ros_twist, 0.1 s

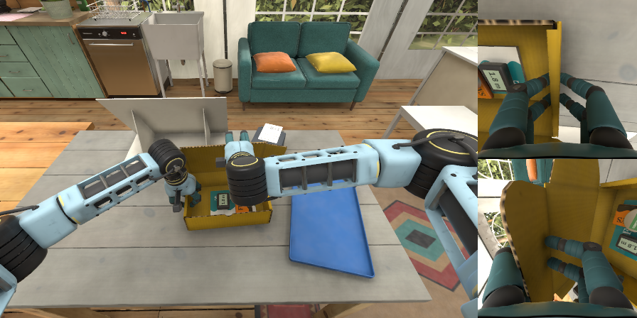R 532 -31 1009, 87 1 -49, -49 1 -87, 0, tips 19 -24 130, 19 -9 117, -19 -8 117, -19 -24 130. L 509 122 829, 14 -5 -99, 0 100 -5, 2, tips 18 8 131, 19 -10 131, -19 -10 131, -19 9 130. Base. Head -6 46. Camera 119 6 1393, 70 -8 -71, -10 -99 1

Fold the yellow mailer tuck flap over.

right_twist: {linear: {x: 0.036, y: 0.003, z: 0.068}, angular: {x: -0.07, y: 0.38, z: 0.01}}
right_gripper: {position: 0.003}
right_thumb: {thumb_x: 0.000, thumb_y: 0.000, thumb_z: 0.000}
right_index: {index_x: 0.000, index_y: 0.000, index_z: 0.000}
right_middle: {middle_x: 0.000, middle_y: 0.000, middle_z: 0.000}
right_ring: {ring_x: 0.000, ring_y: 0.000, ring_z: 0.000}
left_twist: {linear: {x: -0.003, y: -0.007, z: 0.001}, angular: {x: -0.33, y: 0.01, z: 0.01}}
left_gripper: {position: 0.000}
left_thumb: {thumb_x: 0.000, thumb_y: 0.000, thumb_z: 0.000}
left_index: {index_x: 0.000, index_y: 0.000, index_z: 0.000}
left_middle: {middle_x: 0.000, middle_y: 0.000, middle_z: 0.000}
left_ring: {ring_x: 0.000, ring_y: 0.000, ring_z: 0.000}
cmd_vel: {linear: {x: 0.000, y: 0.000}, angular: {z: 0.00}}
head: {pan: 0.00, tilt: 0.00}
